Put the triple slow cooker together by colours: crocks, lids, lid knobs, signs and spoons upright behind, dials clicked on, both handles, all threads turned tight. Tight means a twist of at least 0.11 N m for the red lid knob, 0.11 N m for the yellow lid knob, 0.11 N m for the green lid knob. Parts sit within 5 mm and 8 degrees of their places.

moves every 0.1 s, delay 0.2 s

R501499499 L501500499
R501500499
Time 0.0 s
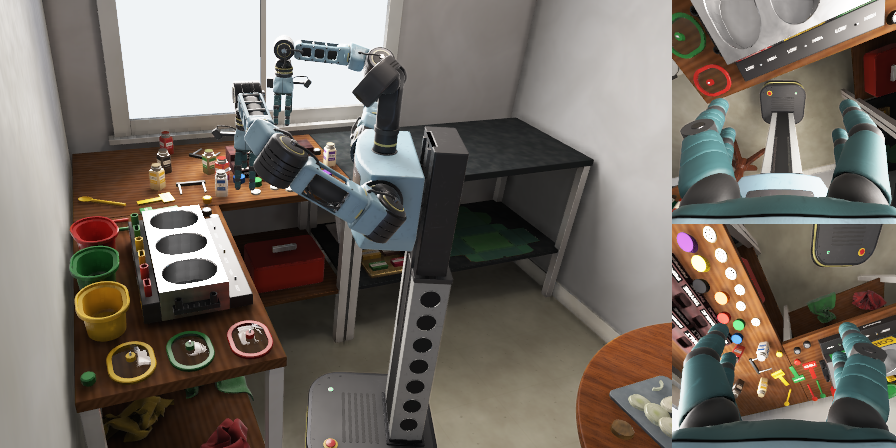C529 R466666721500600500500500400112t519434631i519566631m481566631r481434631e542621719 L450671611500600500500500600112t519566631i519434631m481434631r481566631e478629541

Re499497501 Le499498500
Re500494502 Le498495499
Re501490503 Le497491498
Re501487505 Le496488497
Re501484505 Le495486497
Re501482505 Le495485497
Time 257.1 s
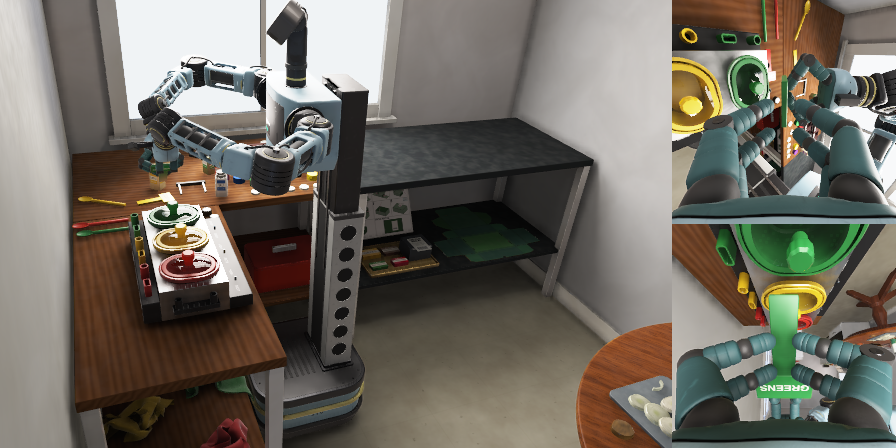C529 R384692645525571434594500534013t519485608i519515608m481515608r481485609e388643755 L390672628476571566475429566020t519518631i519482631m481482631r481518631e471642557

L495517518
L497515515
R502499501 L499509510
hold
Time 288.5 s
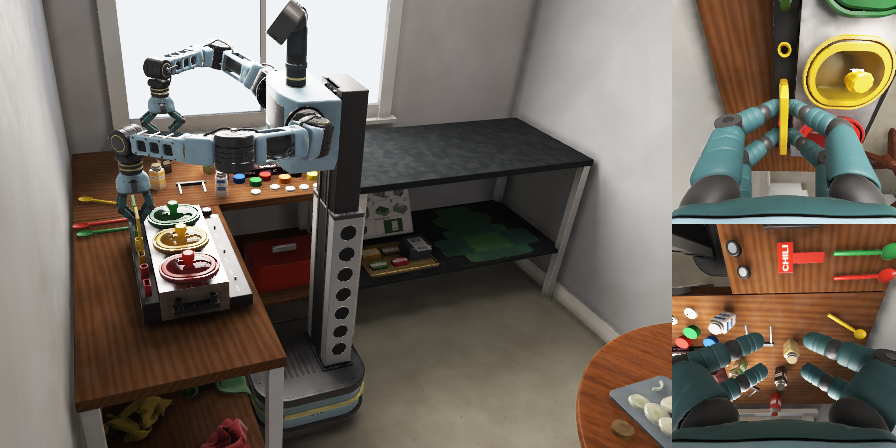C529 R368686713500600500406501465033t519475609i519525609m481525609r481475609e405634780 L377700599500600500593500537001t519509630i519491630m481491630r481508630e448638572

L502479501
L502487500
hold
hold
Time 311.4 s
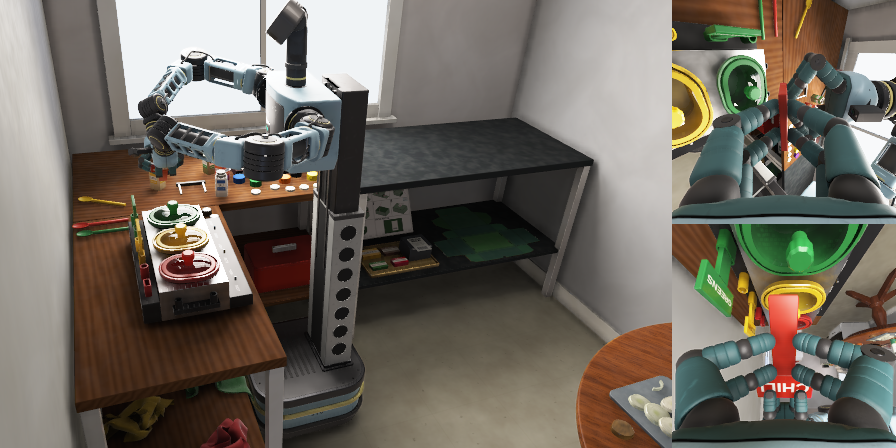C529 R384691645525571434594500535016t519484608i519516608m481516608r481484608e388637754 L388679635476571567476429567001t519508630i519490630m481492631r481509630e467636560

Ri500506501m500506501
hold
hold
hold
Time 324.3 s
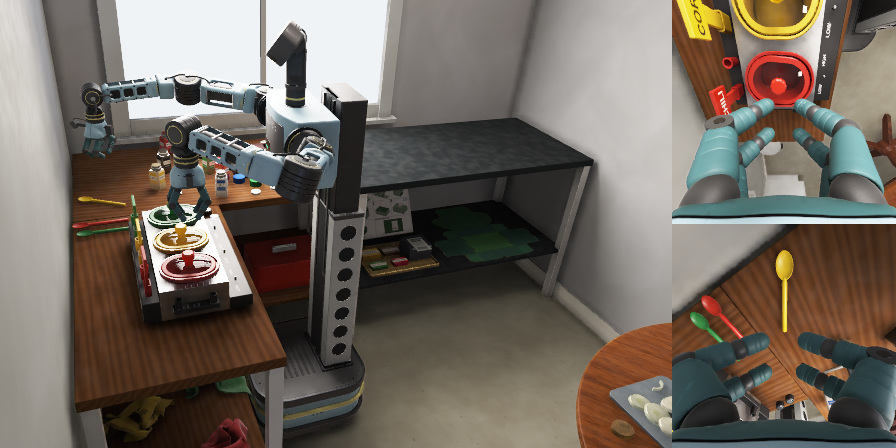C529 R312713714500600500516500599024t519480609i519520609m481520609r481480609e385653739 L417686581500600500594500534020t519518631i519482631m481481631r481518631e487646555

R502526501e500528497 Le495517504
R502527500e500529497 Le494518504
R502527500e499530497 Le494518504
R502526500e499529497 Le494518504
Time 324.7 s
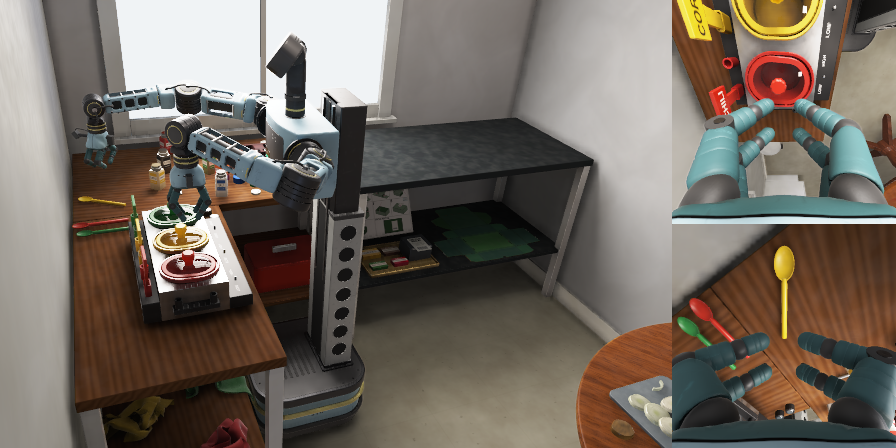C529 R312723715500600500516500599024t519480609i519520609m481520609r481480609e385664739 L417686581500600500594500534020t519518631i519482631m481481631r481518631e486653557

R501524501e500528497 Le494517505
R502522501e500527497 Le493517505
R502520501e500525497 Le494516505
R502518500e500522497 Le494513504
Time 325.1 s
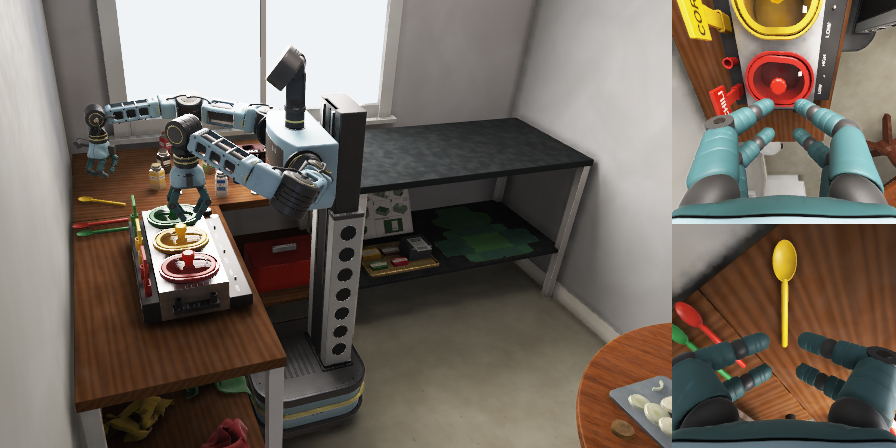C529 R312731715500600500516500599024t519480609i519520609m481520609r481480609e385673739 L417686581500600500594500534020t519518631i519482631m481481631r481518631e484659558

R502515500e499518497 L501500501e495510503
R502512500e499514497 Le496508503
R502509501e499511497 L501501501
hold
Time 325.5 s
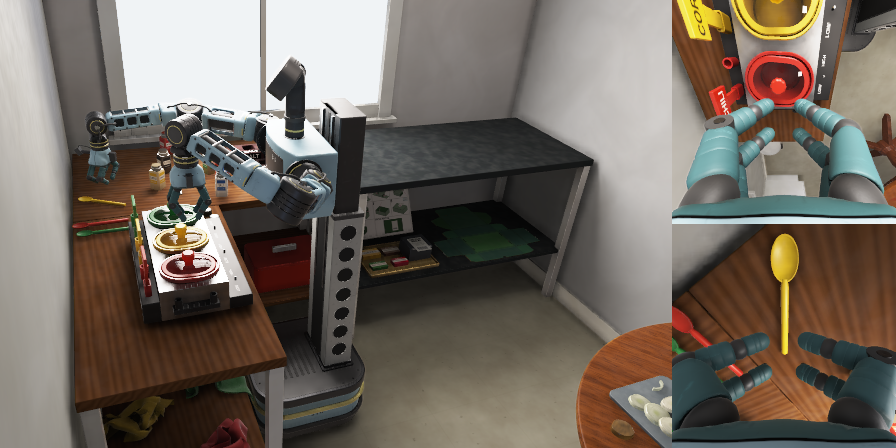C529 R312737714500600500516500599024t519480609i519520609m481520609r481480609e385679739 L417686581500600500594500534020t519518631i519482631m481481631r481518631e483662559

hold
R501501500
hold
hold
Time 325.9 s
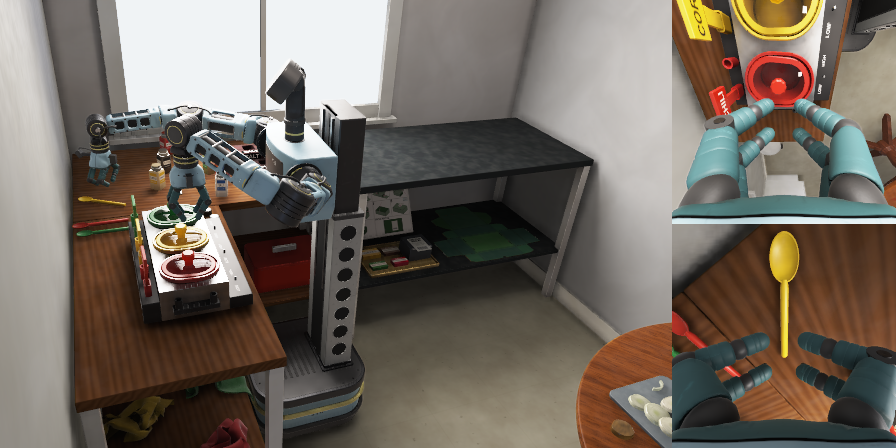C529 R312738715500600500516500599024t519480609i519520609m481520609r481480609e385680739 L417686581500600500594500534020t519518631i519482631m481481631r481518631e482663559

R502500500
hold
hold
R503505501
R503513501
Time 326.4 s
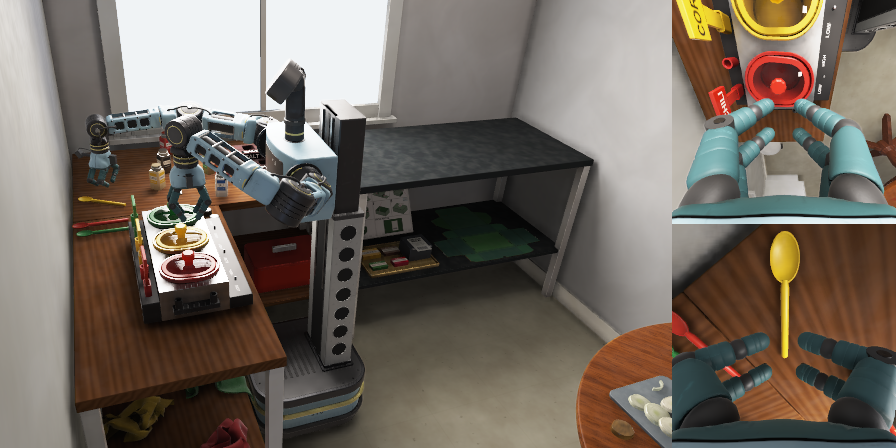C529 R312738714500600500516500599024t519480609i519520609m481520609r481480609e385680739 L417686581500600500594500534020t519518631i519482631m481481631r481518631e482663559

R505524501 L501500500
R505532500
R506536500
R506536500
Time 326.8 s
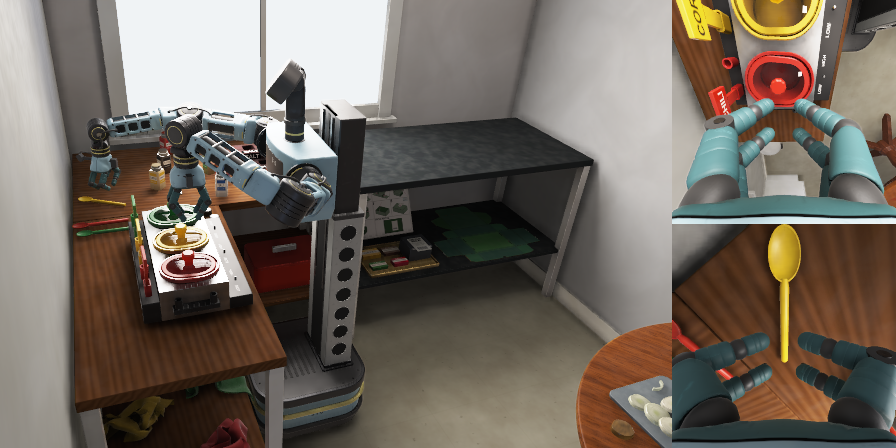C529 R313744715500600500516500599024t519480609i519520609m481520609r481480609e385682741 L417686581500600500594500534020t519518631i519482631m481481631r481518631e482663559

R505531500
R504524501
R502518501
R502514501
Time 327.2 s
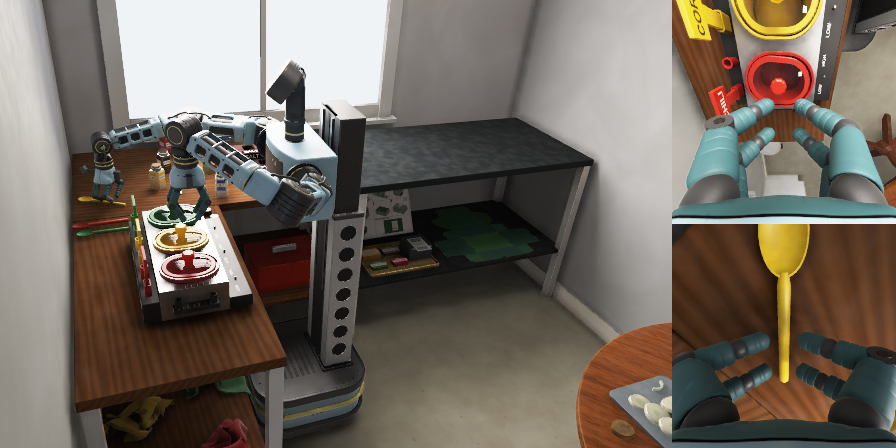C529 R314755714500600500516500599024t519480609i519520609m481520609r481480609e385687742 L417686581500600500594500534020t519518631i519482631m481481631r481518631e482663559

R501509500
hold
hold
hold
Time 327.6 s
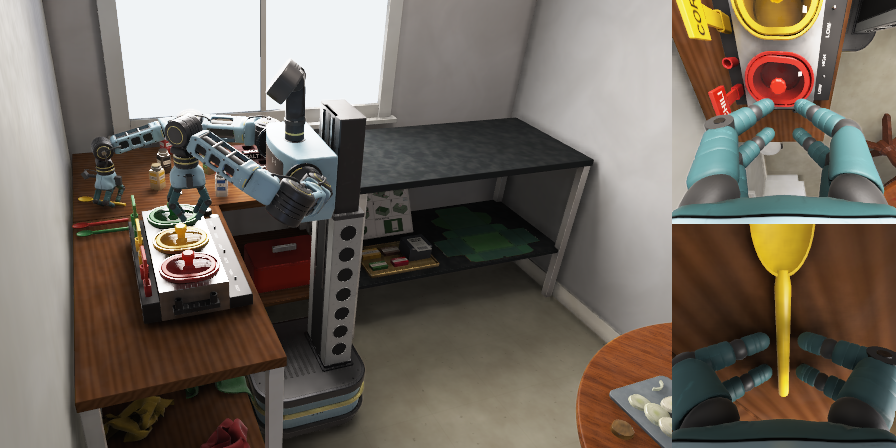C529 R314758715500600500516500599024t519480609i519520609m481520609r481480609e385688741 L417686581500600500594500534020t519518631i519482631m481481631r481518631e482663559

Rt500504500i500495500m500496500r500504500
Rt500505500m500495500r500505500
hold
Rt500504501i500496501m500496501r500504501
R502501501t500504501i500496501m500496501r500504501
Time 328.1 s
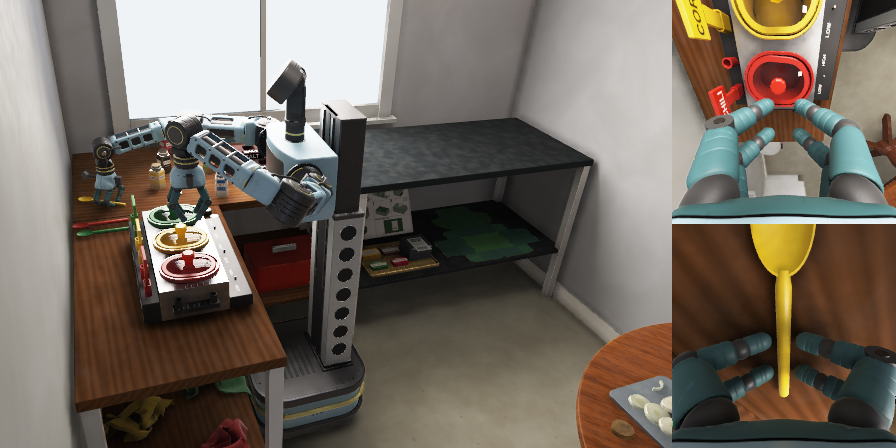C529 R314758714500600500516500599018t519483609i519517609m481517608r481482608e385689741 L417686581500600500594500534020t519518631i519482631m481481631r481518631e482663559

Rt500504501i500496501m500496501r500504501
Rt500505500i500495500m500495500r500505500
Rt500501500i500499500m500499500r500501500
R501502501500501500500t500501499i500497498m500498498r500502498
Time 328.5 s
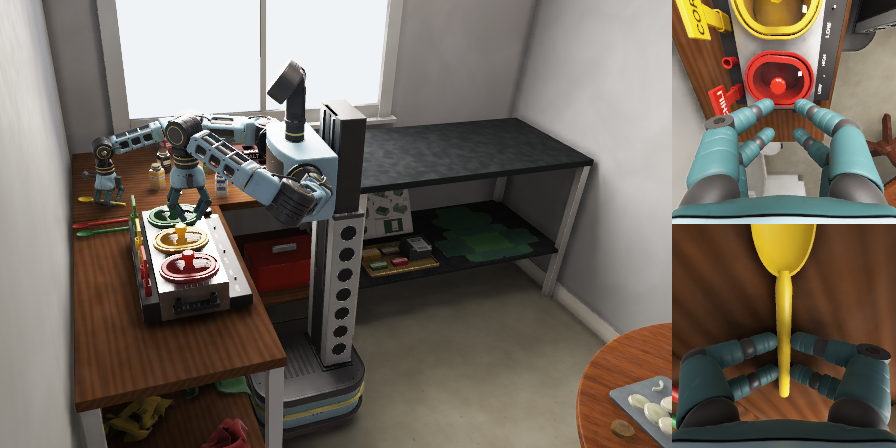C529 R314758714500600500516500599008t519488609i519512609m481512609r481488609e385688741 L417686581500600500594500534020t519518631i519482631m481481631r481518631e482663559

Rt500502498i500496497m500497497r500503497
hold
hold
Ri500497498
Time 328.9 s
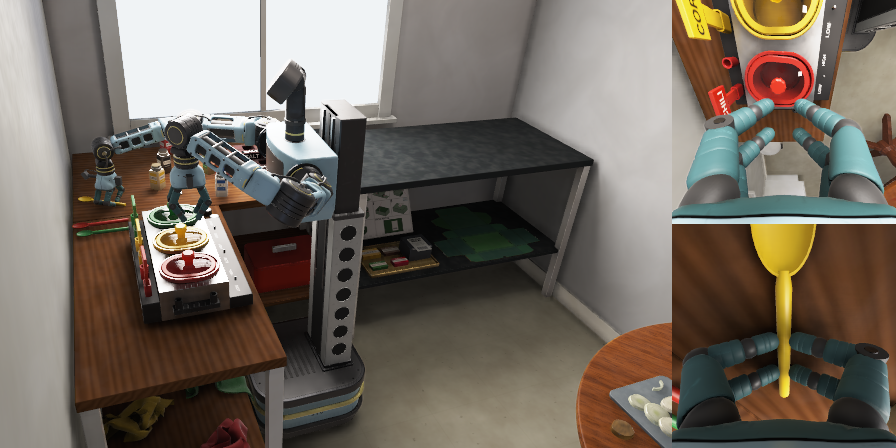C529 R314758714500600500516500599007t519489608i519512608m481512608r481488608e385689741 L417686581500600500594500534020t519518631i519482631m481481631r481518631e482663559

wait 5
R502495501
R502489501
R502480501
R502474500
R502475500
R501480500
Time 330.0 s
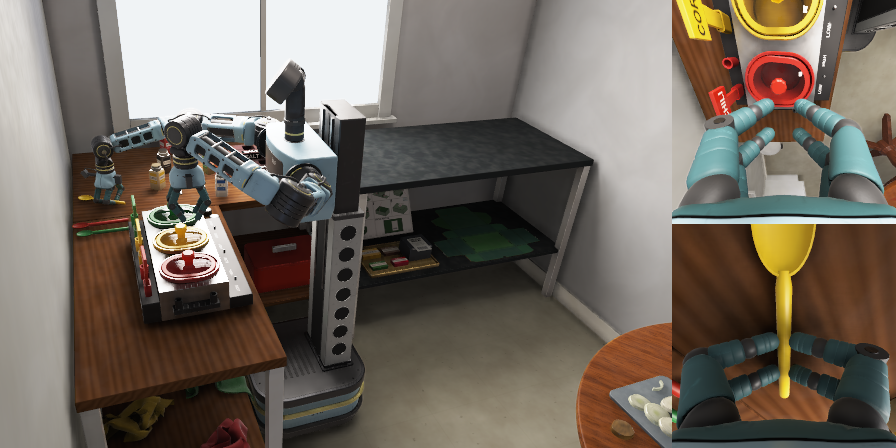C529 R314755715500600500516500599007t519488609i519512608m481512608r481488608e385686743 L416686581500600500594500534020t519518631i519482631m481481631r481518631e482663559

R501488500
hold
hold
hold
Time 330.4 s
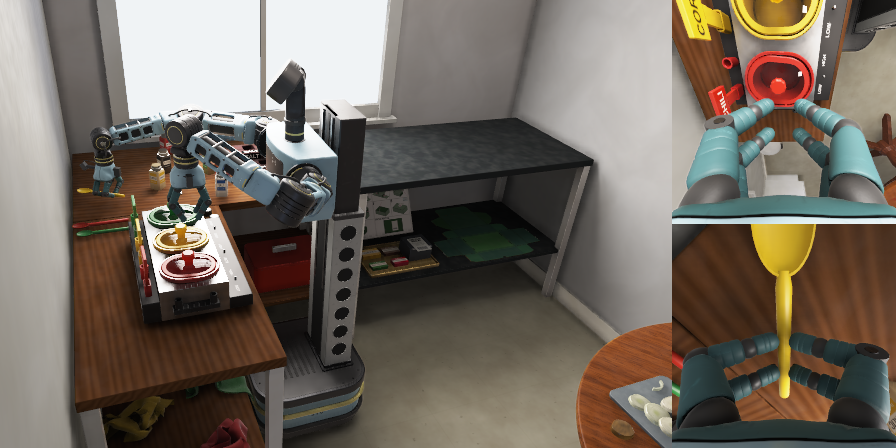C529 R314749715500600500516500599007t519488609i519512608m481512608r481488608e385684743 L417686581500600500594500534020t519518631i519482631m481481631r481518631e482663559

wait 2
R502498500
R502496500e500497497 Le500498499
R502493501e498494497
R501489501e499490497 Le502494498
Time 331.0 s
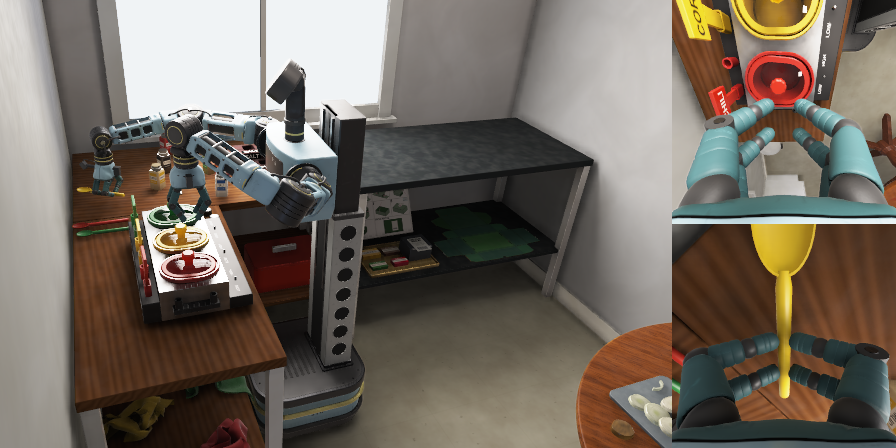C529 R314748714500600500516500599007t519488609i519512608m481512608r481488608e385684743 L417686581500600500594500534020t519518631i519482631m481481631r481518631e482663559

R501486501e499488497 L502501500e502493497
R501484500e499485497 Le503491497
R502481500e499483497 Le503489497
R502479500e499480498 Le503487497
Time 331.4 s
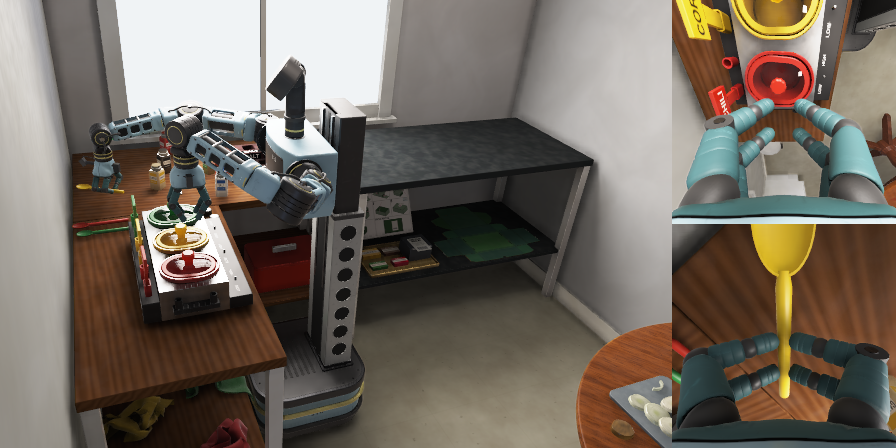C529 R314745715500600500516500599007t519488609i519512608m481512608r481488608e385681743 L417686581500600500594500534020t519518631i519482631m481481631r481518631e483662559

R502476500e499478498 L501500501e503485496
R502474501e499476497 Le503484496
R502473501e499475497 Le503483496
R502471501e499473497 Le504483496
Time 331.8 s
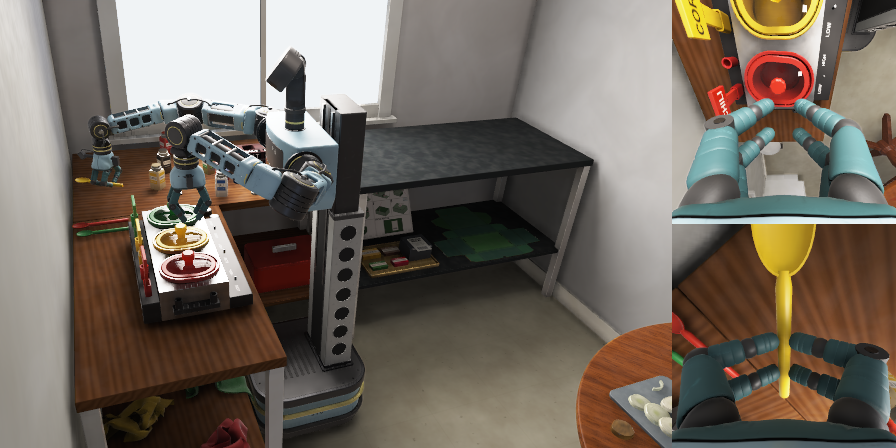C529 R314738714500600500516500599007t519488609i519512608m481512608r481488608e385674743 L417686581500600500594500534020t519518631i519482631m481481631r481518631e484658558

R501470500e499473497 Le503482497
R501470500e499473497 Le503482497
R501470500e499473497 Le503481497
R502470500e499472497 Le503480497
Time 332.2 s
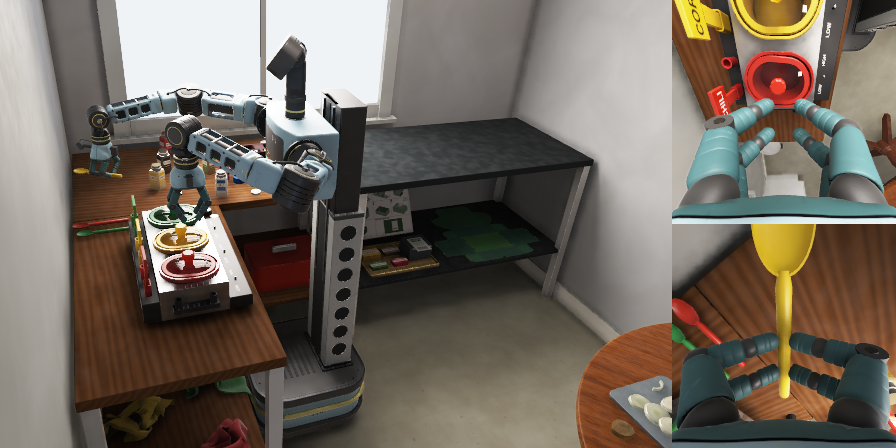C529 R314728715500600500516500599007t519488609i519512608m481512608r481488608e385663743 L417686581500600500594500534020t519518631i519482631m481481631r481518631e486651556

R502470501e499472497 Le503480497
R502471501e499472497 Le502480498
R502473501e499474497 Le501481498
R502475500e499475497 L501499500e501481498
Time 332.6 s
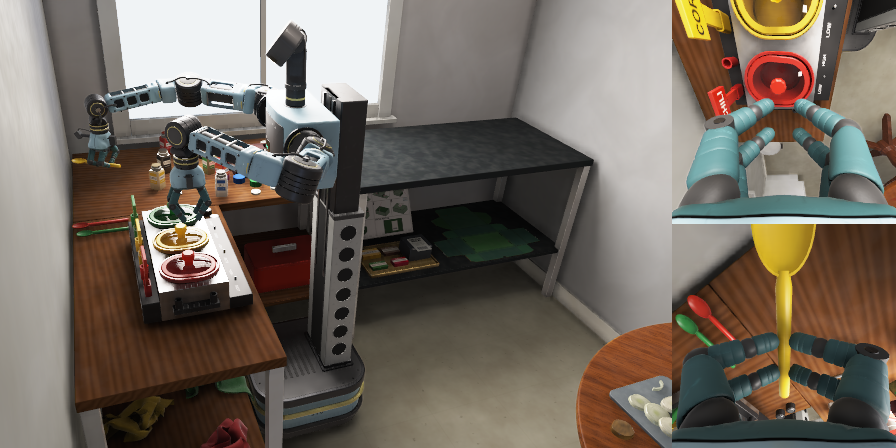C529 R314718715500600500516500599007t519488609i519512608m481512608r481488608e385654743 L417687581501600500594500534020t519518631i519482631m481481631r481518631e487645555

R501477500e499478497 Le501482499
R501479500e499481497 L501498500e500484499
R502482501e499484497 Le500487499
R502484501e499486497 Le500489499
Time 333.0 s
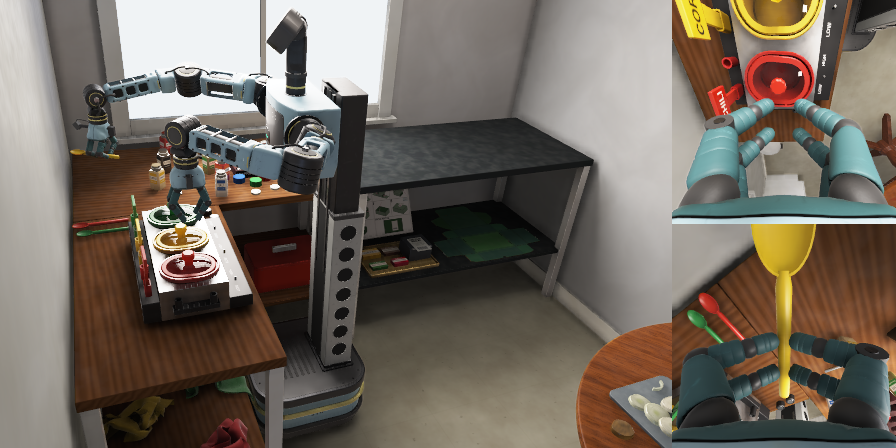C529 R314711714500600500516500599007t519488609i519512608m481512608r481488608e385646743 L417687581501600500594500534020t519518631i519482631m481481631r481518631e488639555

R502488501e499489497
R502490500
hold
hold
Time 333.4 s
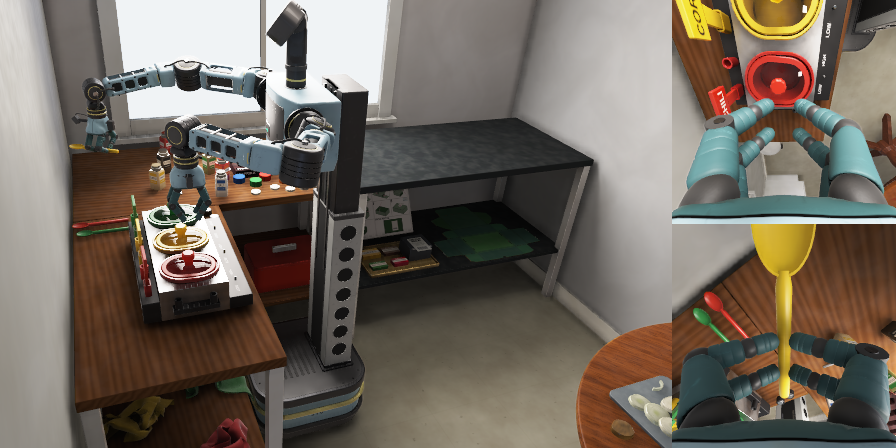C529 R314707715500600500516500599007t519488609i519512608m481512608r481488608e385642743 L417686581500600500594500534020t519518631i519482631m481481631r481518631e488636554

hold
hold
R506498495500497501500 L497496506501496498500
R513497489500493502500 L493492513502490496500
R522496478500487505500 L486488521504482492500
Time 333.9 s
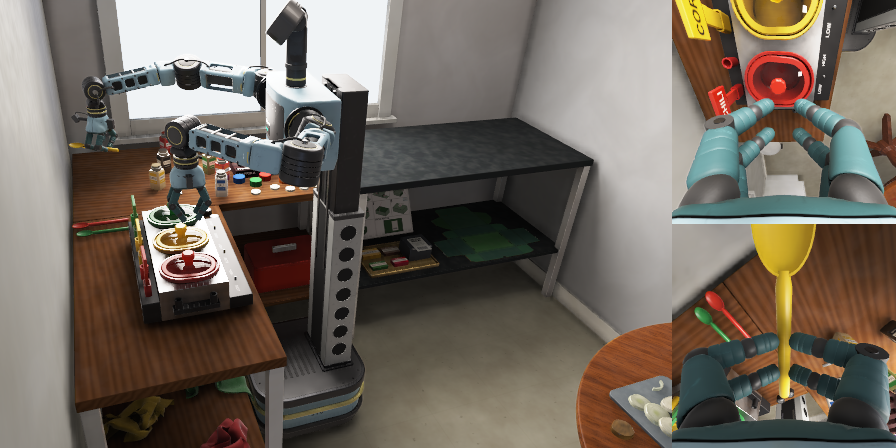C529 R314706714500600500516500599007t519488609i519512608m481512608r481488608e385641743 L417686581500600500594500534020t519518631i519482631m481481631r481518631e488635555

R531495469500481507500 L482484527506474489500
R541494460500472511500 L479482531509467486500
R548492454499464513500t500502498m500498499r500502499 L478481532511461485500e460486517
R551492451497458515500 L478482532514458485500
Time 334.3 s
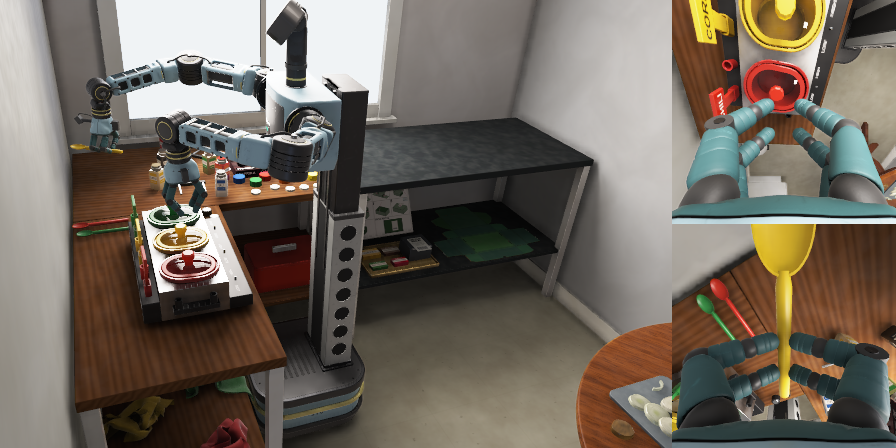C529 R320705709495600500505500600007t519488609i519512608m481512608r481488608e387638749 L413683586507600504587491549020t519518631i519482631m481481631r481518631e480633556

R550492451495455515500 L479482531516456486500
R548493453492454515500 L480482530518456488500
R546493455490453514500 L481483529520456490500
R544493456488453513500e509504518 L481483529521456493500
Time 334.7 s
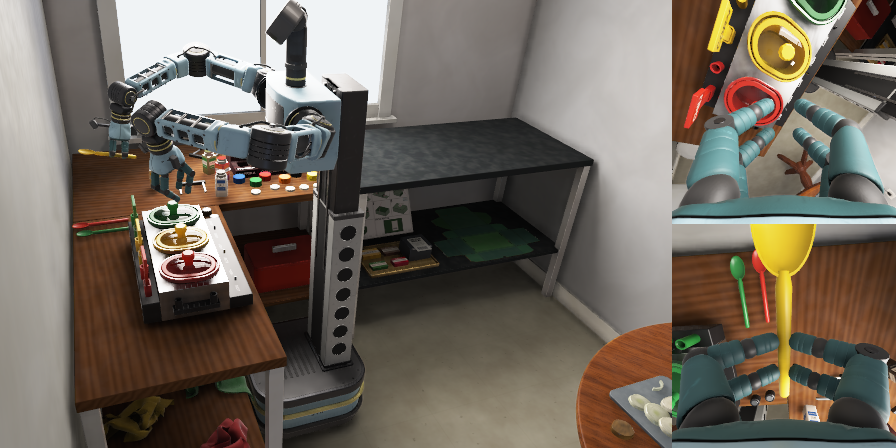C529 R337703693479597491457500590007t519488608i519512608m481512608r481488608e391634761 L404677598517594528549467581020t519518631i519482631m481481631r481518631e468630561

R543493457487453512500e508507516 L481482530522455496500
R542493457485453510500e506507512 L480481532522456498500
R542494457484453508500 L479481534521458501500
R543493456483453506500 L479486536518466502500
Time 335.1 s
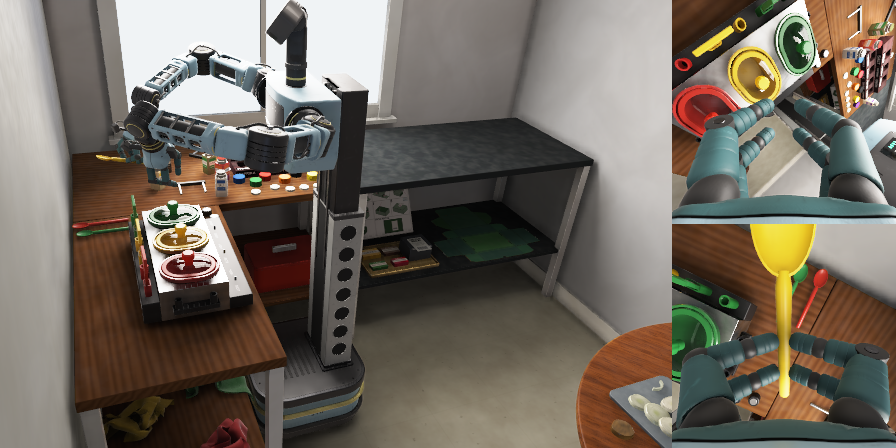C529 R351701678477591467418500557007t519488608i519512608m481512608r481488608e394635766 L397671608503584554504446584020t519518631i519482631m481481631r481518631e470632559

R544493454482454505500 L481493537514474503500e505500498
R544493453482456503500 L486501531
R543493453483460501500 L491505523504492502500
R539494456486466499500 L496506513
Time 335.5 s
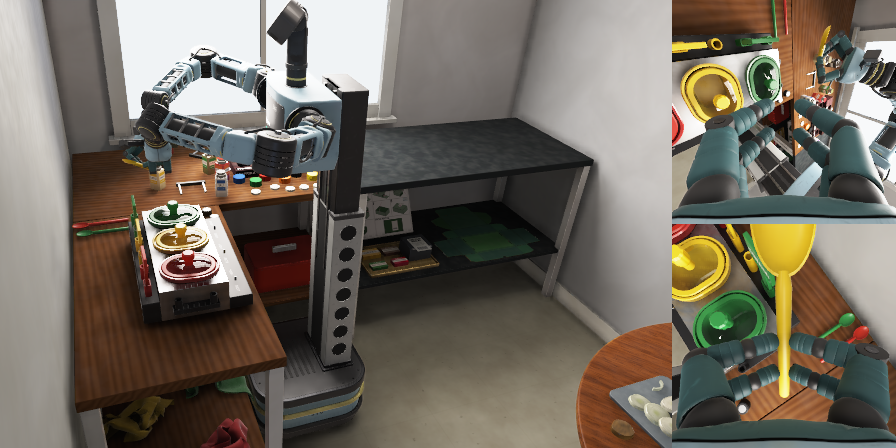C529 R366699664495582443400501509007t519488608i519512608m481512608r481488608e393640766 L389667619479572566477431569020t519518631i519482631m481481631r481518631e472632558

R535495461489473498500
R528495469492481498500
R520496479494488499500 L502500501
R513497488497493499500
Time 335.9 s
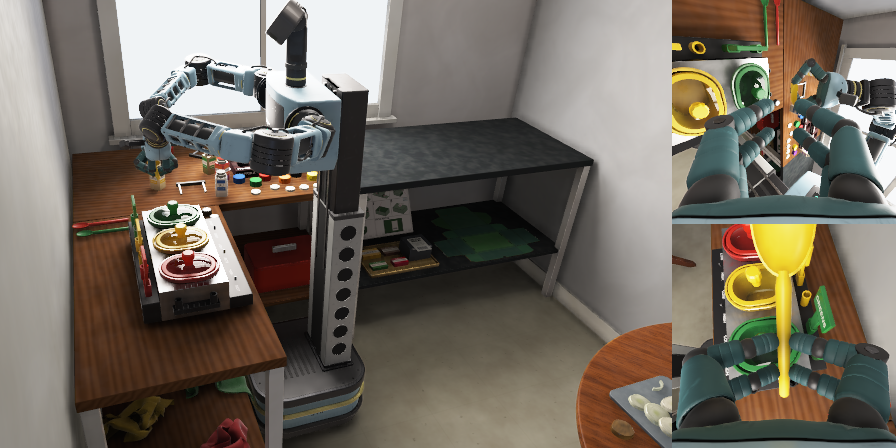C529 R379697651519573435404500473007t519489608i519512608m481512608r481488608e390645759 L386669623475571566475429566020t519518631i519482631m481481631r481518631e472632559

hold
hold
R501499500499500500500
hold
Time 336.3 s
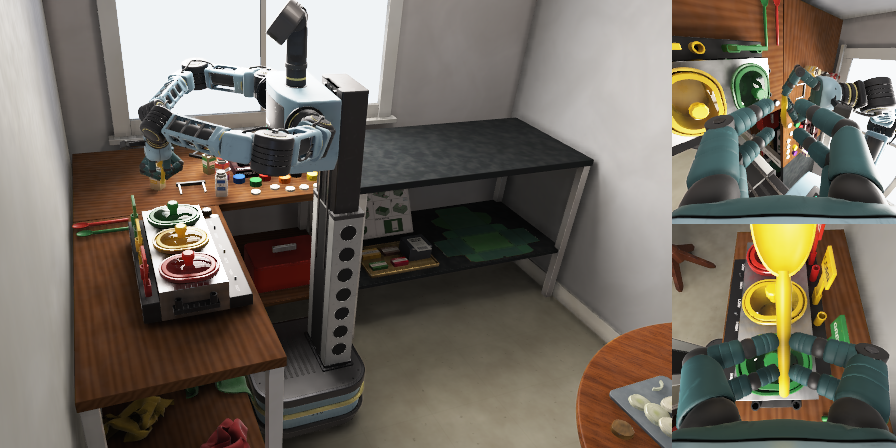C529 R383696647525571434406501465007t519489608i519512608m481512608r481488608e389646756 L387669624475571566475429566020t519518631i519482631m481481631r481518631e472632559

hold
hold
R501500501
hold
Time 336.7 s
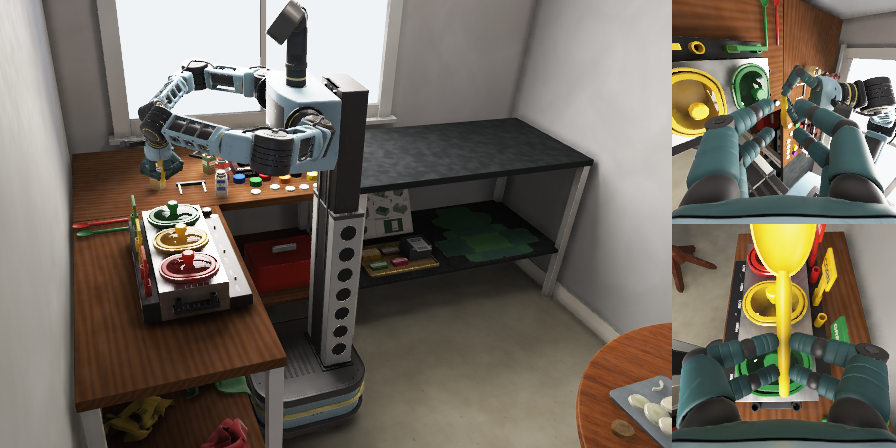C529 R383696647525571434406500465007t519489608i519512608m481512608r481488608e389646757 L387669624475571566475429566020t519518631i519482631m481481631r481518631e472632559

R500501501
hold
R500500501
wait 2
L499505505
L497510510501501500500
L495516515
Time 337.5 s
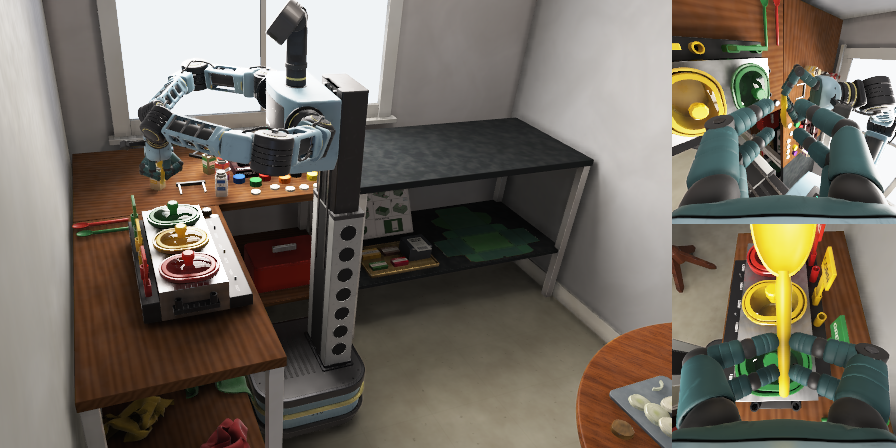C529 R383697647525571434406500465007t519489608i519512608m481512608r481488608e389647757 L386669624475571566475429566020t519518631i519482631m481481631r481518631e471632559

L494519518
L495518518
L497515515
L499509510
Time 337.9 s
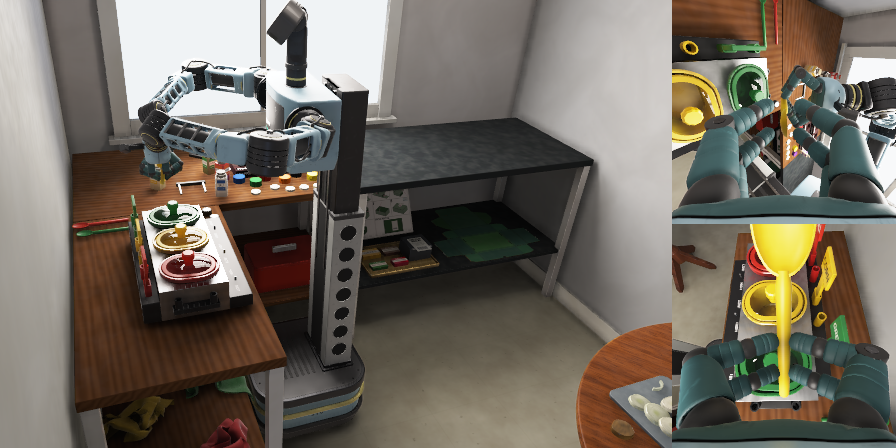C529 R383697647525571434406500465007t519489608i519512608m481512608r481488608e389647757 L384674628476570567475429566020t519518631i519482631m481481631r481518631e467634560

hold
hold
hold
hold
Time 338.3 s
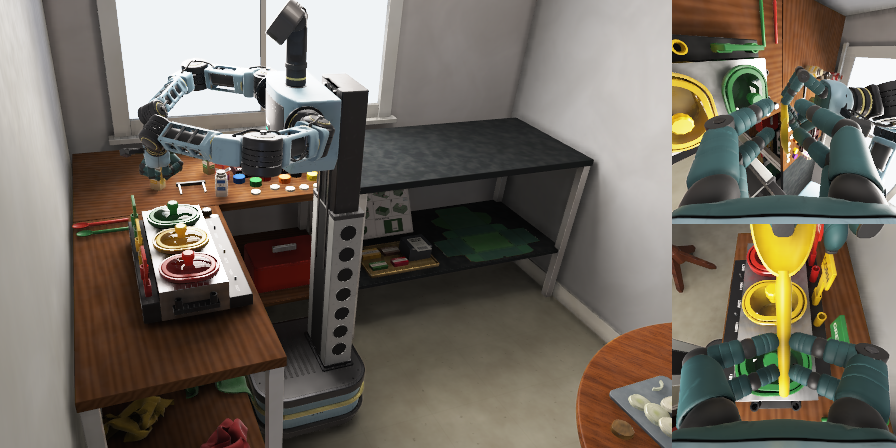C529 R383697647525571434406500465007t519489608i519512608m481512608r481488608e389647757 L383677631476570567475429566020t519518631i519482631m481481631r481518631e466634561

Lt500494500i500506500m500506500r500495500
hold
Lt500494500i500506500
Lt500494500i500506500m500506500r500495500
Lt500494500i500506500m500506500r500495500
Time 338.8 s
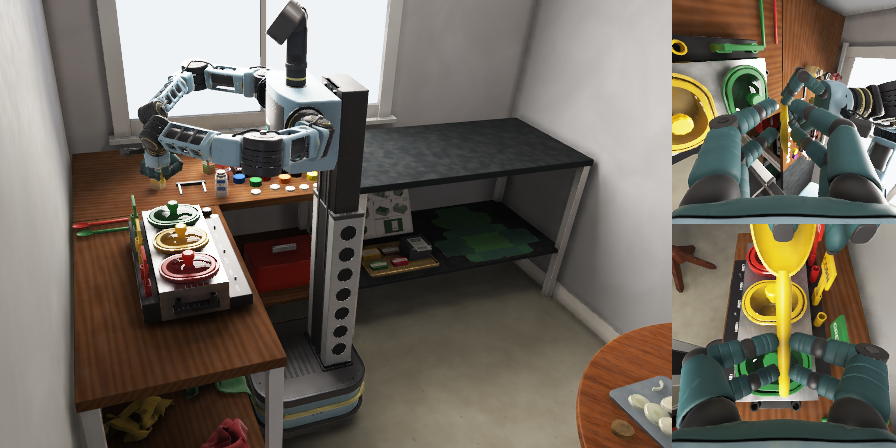C529 R383697647525571434406500465007t519489608i519512608m481512608r481488608e389647757 L383677631476570567475429566011t519513631i519486632m481486631r481515631e466634561

Lt500494500i500506500m500506500
Li500504499m500502499r500499500
Rt500501500m500497498 Lt500494497i500510495m500511495r500490496
Lt500487492i500521487m500523487r500477488
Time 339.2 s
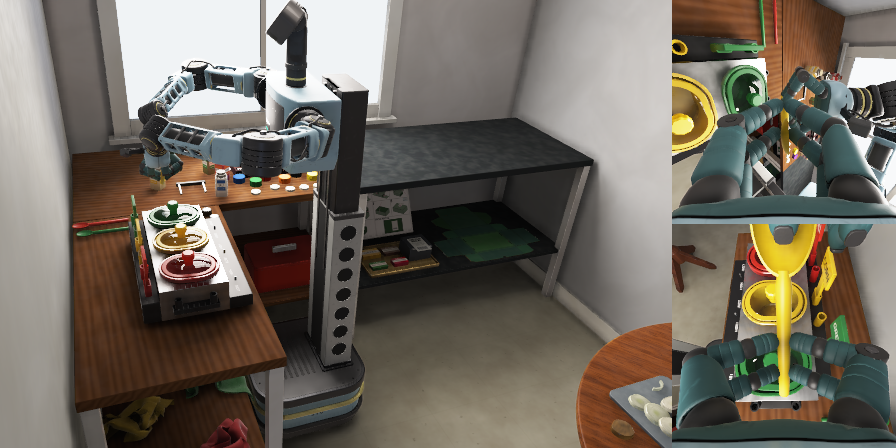C529 R383697647525571434406500465007t519489608i519512608m481512608r481488608e389647757 L383677631476570567475429566000t519507632i519492632m481490632r481512632e466634561

Lt500484490i500524484m500527484r500474485
Lt500491495i500515492m500517491r500483492
Lt500499499i500504498m500507497r500494497
Lt500501500i500500499m500504498r500497498
Lm500505498
Rm500498499 Lt500500499
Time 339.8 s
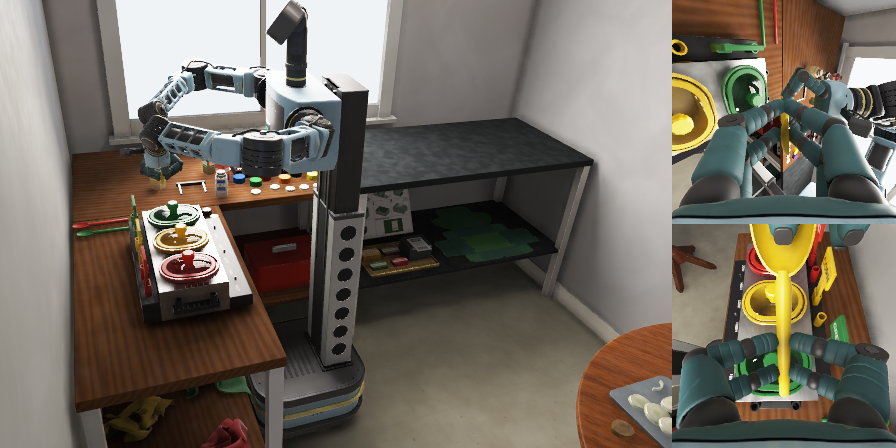C529 R383697647525570434406500465007t519488608i519512608m481512608r481488608e389647757 L383677631476570567475429566000t519507630i519493630m481490631r481511631e466634561

Rt500501500i500499500m500499500r500501500
Rt500499500i500501500m500501500r500499500
Rt500496500i500503500m500503500r500497500 Lt500490496i500515493m500518491r500482492
Rt500494500i500505500m500505500r500495500 Lt500482490i500527483m500531481r500470482
Rt500492500i500508500m500507500r500493500 Lt500480488i500529480m500533478r500467479
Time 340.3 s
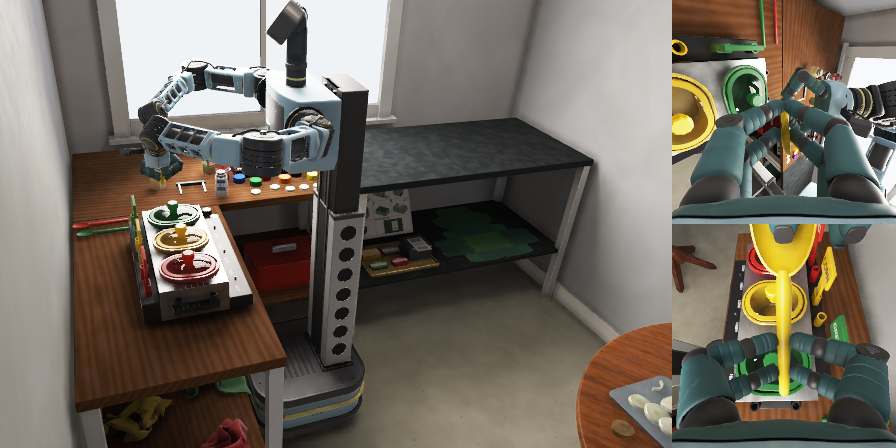C529 R383697647525570434406500465009t519488609i519513609m481513609r481487609e389647757 L383677631476570567475429566000t519507630i519493629m481490631r481512631e466634561

Rt500495500i500506500 Lt500487492i500520487m500525485r500475486
Lt500494497i500510494m500516492r500484493
R501499501i500501500 Lt500501500i500501499m500506497r500494498
R500495505 Lt500503501i500498501m500504499r500496499
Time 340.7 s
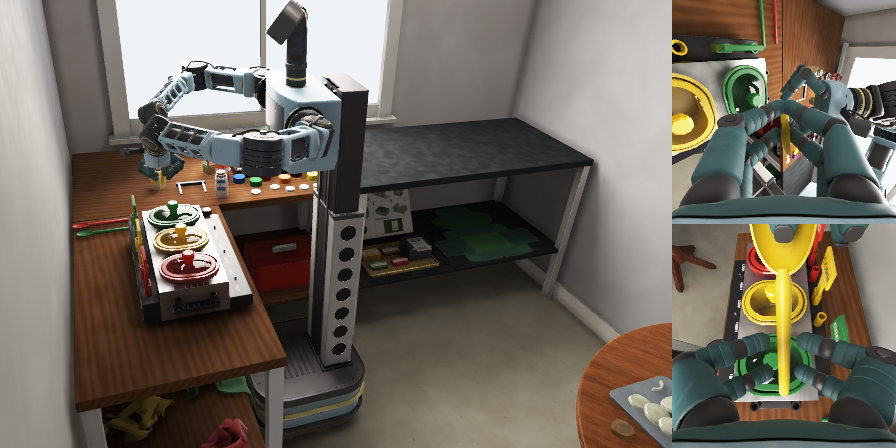C529 R383697647525571434406500465023t519480609i519520609m481519609r481481609e389647757 L383677631476570567475429566000t519506629i519495629m481492631r481511630e466634561

R498489510 Li500498500
R496482517 Lm500505498
R494477521e507491515 Lt500492496i500512493m500518491r500482491e498501501
R495479520 Lt500482490i500525483m500530480r500469481
